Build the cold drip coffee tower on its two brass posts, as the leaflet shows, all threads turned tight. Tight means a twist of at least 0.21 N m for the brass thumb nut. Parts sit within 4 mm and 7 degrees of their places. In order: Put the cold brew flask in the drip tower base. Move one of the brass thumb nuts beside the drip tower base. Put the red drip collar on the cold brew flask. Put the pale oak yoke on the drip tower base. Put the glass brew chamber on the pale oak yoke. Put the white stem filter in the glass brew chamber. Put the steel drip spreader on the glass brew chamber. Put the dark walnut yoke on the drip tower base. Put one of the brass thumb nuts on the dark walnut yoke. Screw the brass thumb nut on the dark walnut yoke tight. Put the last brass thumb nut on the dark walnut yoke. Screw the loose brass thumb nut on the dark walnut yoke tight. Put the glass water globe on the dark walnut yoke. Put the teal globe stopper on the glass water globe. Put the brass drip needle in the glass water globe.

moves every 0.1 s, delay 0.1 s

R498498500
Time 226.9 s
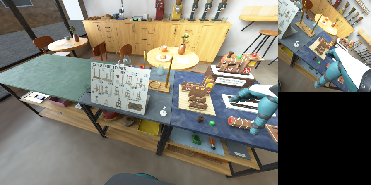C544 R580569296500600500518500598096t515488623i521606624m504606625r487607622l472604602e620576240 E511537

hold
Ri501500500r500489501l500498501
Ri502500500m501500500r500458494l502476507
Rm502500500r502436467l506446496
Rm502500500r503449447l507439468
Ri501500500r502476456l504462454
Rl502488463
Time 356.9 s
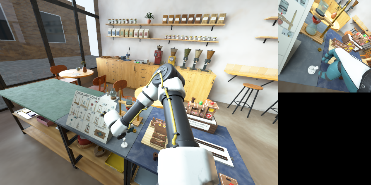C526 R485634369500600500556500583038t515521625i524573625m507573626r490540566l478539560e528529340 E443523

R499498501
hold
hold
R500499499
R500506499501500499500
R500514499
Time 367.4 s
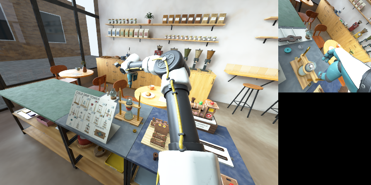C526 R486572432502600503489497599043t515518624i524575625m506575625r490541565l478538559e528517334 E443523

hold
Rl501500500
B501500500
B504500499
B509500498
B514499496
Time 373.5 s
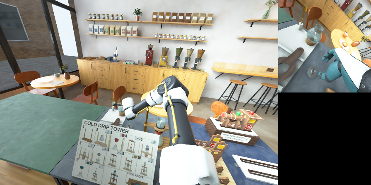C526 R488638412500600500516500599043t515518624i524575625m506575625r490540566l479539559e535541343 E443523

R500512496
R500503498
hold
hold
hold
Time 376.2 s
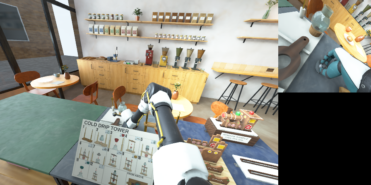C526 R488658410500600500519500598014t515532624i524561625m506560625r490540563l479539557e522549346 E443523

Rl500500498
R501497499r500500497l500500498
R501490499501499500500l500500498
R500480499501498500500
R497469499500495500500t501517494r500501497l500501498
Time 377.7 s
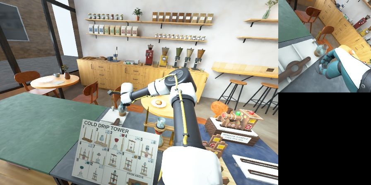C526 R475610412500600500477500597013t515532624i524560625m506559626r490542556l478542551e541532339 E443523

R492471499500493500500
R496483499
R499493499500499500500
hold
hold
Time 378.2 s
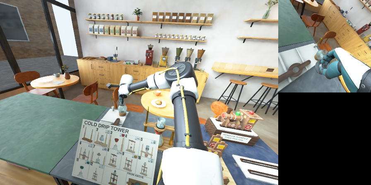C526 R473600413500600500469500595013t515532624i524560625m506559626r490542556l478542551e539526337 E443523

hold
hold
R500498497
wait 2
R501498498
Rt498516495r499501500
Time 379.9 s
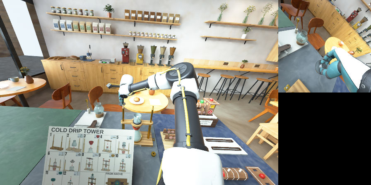C526 R473600412500600500469500595013t514532624i523560625m506559626r490543556l478542551e540526337 E443523

B489501449
B492501462
R498499499 B495500478
Rt501516495
hold
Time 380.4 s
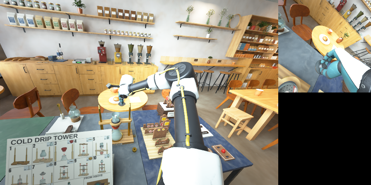C526 R472600412500600500469500595013t513532624i523560625m506559626r490543556l478542551e539526337 E443523

hold
hold
hold
hold
hold
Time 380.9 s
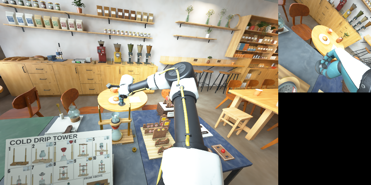C526 R473601412500600500469500595013t514532624i523560625m506559626r490543556l478542551e540526337 E443523

R500497498
Re501505500
Re502509500
R501498498e503512500
Re504512499
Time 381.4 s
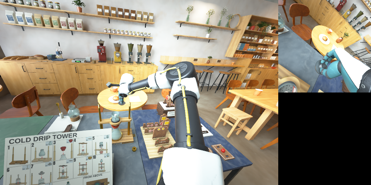C526 R473598412500600500469500595013t514532624i523560625m506559626r490543556l478542551e541525336 E443523

Re503513499
Re503515499
Re503516499
Re503518499
Re502518498
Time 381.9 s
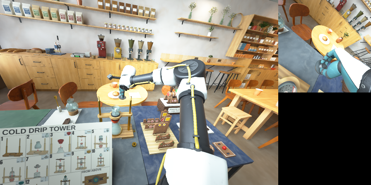C527 R478589410500600500469500595013t514532624i523560625m506559626r490543556l478542551e547523333 E443523

Re501518498
Re501517498
R501496498e500517498
Re499517498
Re498517498
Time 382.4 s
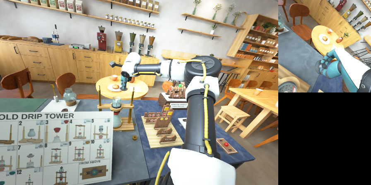C529 R484575406500600500470500595013t514532624i523560625m506559626r490543556l478542551e554519328 E443523

Re497517498
R500498498e497516498
Rt502516495e496515498
Re496512499
R501499498e496510499
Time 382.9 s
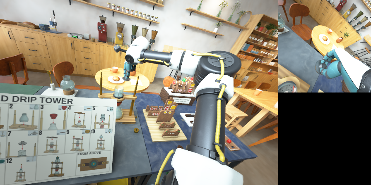C530 R492561402500600500470500595013t514532624i523560625m506559626r490543556l478542551e560513322 E443523

Re496508500
hold
R500499499
hold
hold
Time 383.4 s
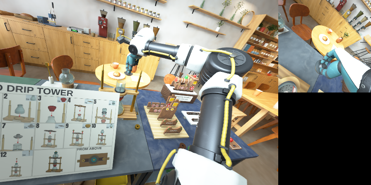C531 R495555400500600500471500596013t515532624i523560625m506559626r490543556l478542551e563510319 E443523

hold
hold
hold
R499496491
R497493482500499500500
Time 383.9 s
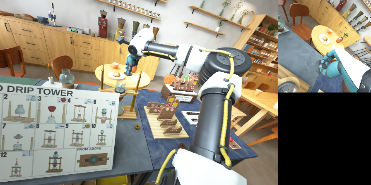C531 R495556400500600500471500596013t515532624i523560625m506559626r490543556l478542551e562510319 E443523

R495490473500497500500
R494488467500497500500
R492489464500497500500
R491490464500497500500
R491495465500496500500
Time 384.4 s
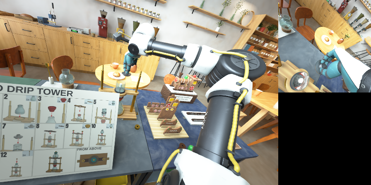C531 R492552387500600500467500594013t515532624i523560625m506559626r490543556l478542551e568510315 E443523

R492500466
R494505472499497500500
R496506480499497500500
R498505489t500516495
hold
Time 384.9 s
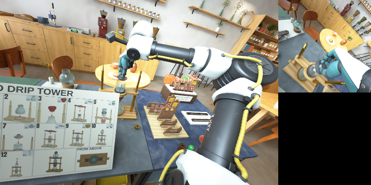C531 R489553372500600500462500592013t515532624i523560625m506559626r490543556l478542551e573511313 E443523

hold
hold
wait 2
R501498499
hold
hold
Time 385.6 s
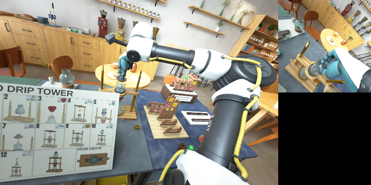C531 R489554371500600500461500592013t515532624i523560625m506559626r490543556l478542551e573511314 E443523

hold
R499501498
R499504498
R500506498
R500506498
R500506499
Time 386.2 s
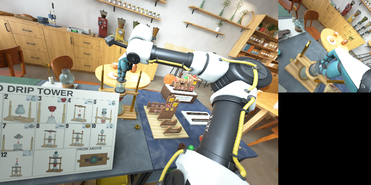C531 R489555371500600500461500592013t515532624i523560625m506559626r490543556l478542551e574514315 E443523

R500504499
R500502499
hold
hold
Rt499508498i499495499m500496498
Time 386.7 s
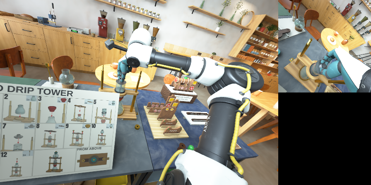C531 R488558371500600500461500592013t515532624i523560625m506559625r490543556l478542551e575517317 E443523

Rt500501500i500500501m500499500
Rt500498500i500502500m500502500
Rt500496499i500504499m500505500
Rt500492500i500510499m500512500r500499502l500499501
Rt501491500m500511500r500500504l501497503
Rt501496500m501507500r500499504l500498504
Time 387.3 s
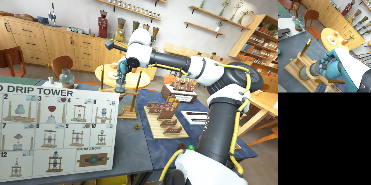C531 R488558371500600500461500592023t514527624i524565625m506564625r490543556l478542551e575517317 E443523

Rr501497504l501498506
Rm501500500r500498504
R500497499t500501500r500498504l501500504
R500496499r500500502
R500495498r500500502l500500502
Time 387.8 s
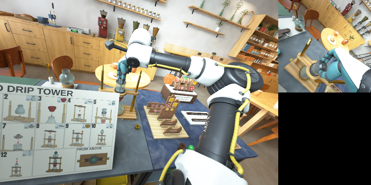C531 R488558371500600500461500592034t515523624i524571625m507571625r490540563l479539558e574517317 E443523

R500492498
R500487498r500500502
R500480499t500487500i500512500m500512500
R500473499t500475500i500524500m500524500
R500468498t500468499i500533499m500533500
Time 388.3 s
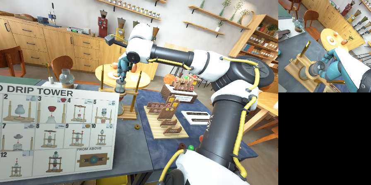C531 R488554371500600500461500592038t515521624i524573625m507573626r490540566l478539560e573511313 E443523

R500465498
R500467498t500487498
R500471499
R500481498
R500490499
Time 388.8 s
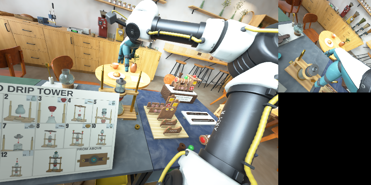C531 R488538371500600500461500592096t515488623i524606624m507606626r490540566l478539560e566496302 E443523

hold
hold
hold
B501500504
B503502515
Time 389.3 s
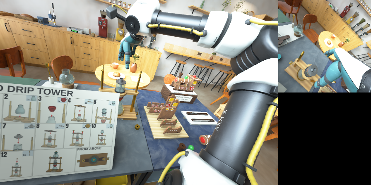C531 R488536371500600500461500592096t515488623i524606624m507606626r490540566l478539560e565494301 E443523

B505504531
R498499498501500500500 B508506547
B510507559
B512508567
B512509570
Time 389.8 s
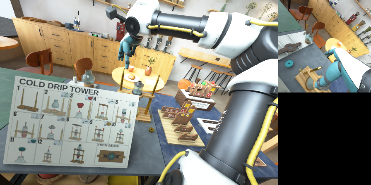C531 R488536371499600501461499592096t515488623i524606624m507606626r490540566l478539560e568494300 E443523

B512509569
B511508563
B509506553
B507504539
B504503523
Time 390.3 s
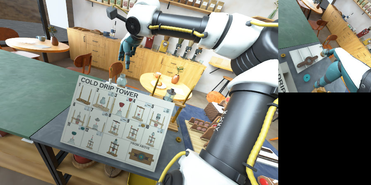C531 R489536371500600501461499592096t515488623i524606624m507606626r490540566l478539560e568495300 E443523

hold
hold
hold
hold
hold
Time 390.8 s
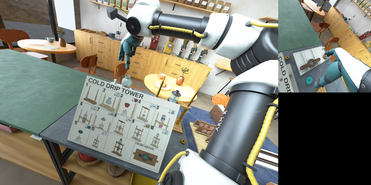C531 R489536371499600501461499592096t515488623i524606624m507606626r490540566l478539560e566495301 E443523

hold
hold
hold
R500506502500497500500
R498515506500494500500
R498526510500491500500
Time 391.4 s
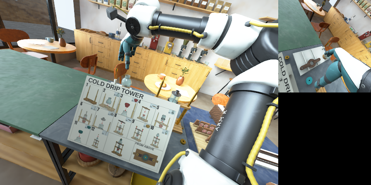C531 R488537372500600501460499592096t515488623i524606624m507606626r490540566l478539560e566496302 E443523

R497533514500488500500
R497539516500486500500
R496543518500484500500
R495545519500484500500
R495545520500484501500
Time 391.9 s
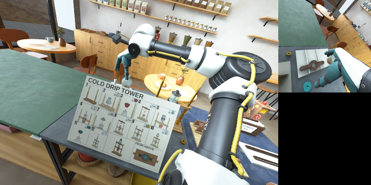C531 R487556380500600500441500581096t515488623i524606624m507606626r490540566l478539560e571513316 E443523

R496545520501484500500
R496544520501484500500
R496543519500484500500
R496541518500484501500
R497536516501486501500
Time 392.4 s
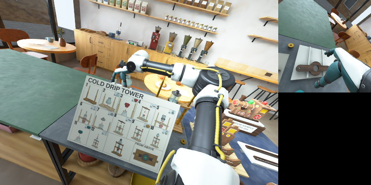C531 R484580391500600499420500560096t515488623i524606624m507606626r490540566l478539560e566524325 E443523

R498531513501488500500
R498526509501490500500
R498522505501492500500
R499516502501494500500
R500507500
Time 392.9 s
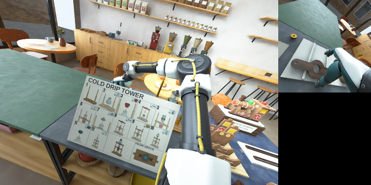C531 R483597398500600499409500542096t515488623i524606624m507606626r490540566l478539560e549519329 E443523

hold
hold
hold
hold
R501498496
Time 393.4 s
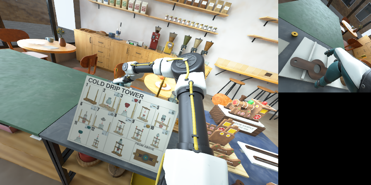C531 R482600399500600500408500540096t515488623i524606624m507606626r490540566l478539560e546519329 E443523

R501497495
hold
hold
hold
R503507497
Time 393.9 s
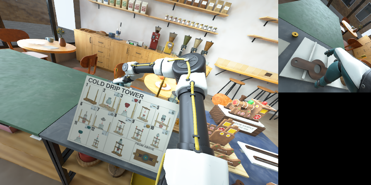C531 R482600398499600500408500540096t515488623i524606624m507606626r490540566l478539560e547519329 E443523

R503515498499499501500
R503521498
R501521498500500500500t500511502i500495502m500494500
R501518497t500517501i500488501m500488499
R501512497t500515501i500488501m500489500
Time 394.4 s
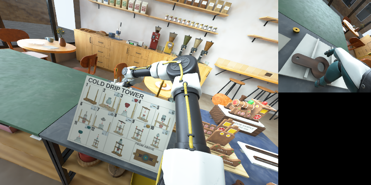C531 R483609398499600499408500539095t515493624i524604625m507603626r490540566l478539560e544522331 E443523

R502505497t500505500i500489500m500489500
R502501497t500504500i500501500m500498500
Rt500514501i500497501m500495500r500501498l501500498
R501499497t501525500i499494502m499493500r500500497
Rt501525500i499490502m499490500l501501497
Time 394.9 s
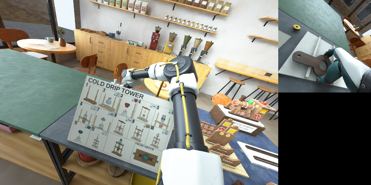C531 R483612398499600499408499539079t515502624i524596626m507595625r490540565l479539559e542523332 E443523

Rt501525499i499487501m500486499r500500497
Rt501524499r500500497l501500497
Rr500500497l500500498
Rr500500497l500500498
Rr500500497l500500498
R501497497
